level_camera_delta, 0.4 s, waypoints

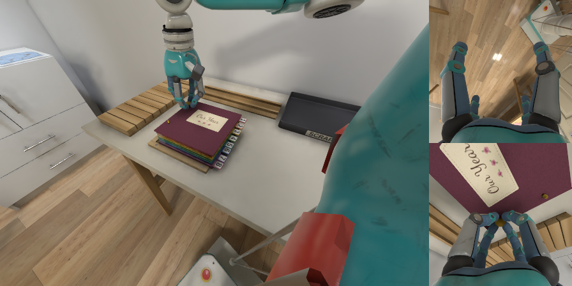R -72 204 348, -1 100 1, -96 -1 29, 13, tips 0 -13 123, 12 0 124, 0 14 123, -14 0 123. L -519 -98 -222, 0 100 -1, 71 1 71, 126, tips 0 73 123, 73 0 123, 0 -73 123, -73 0 123. Base. Head -45 46. Camera 248, 0 72 70, 100 0 0

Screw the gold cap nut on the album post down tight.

R500500499499610501488t500507497i490499495m500490495r510499495 L499500500501500500500 B500500500 E501500
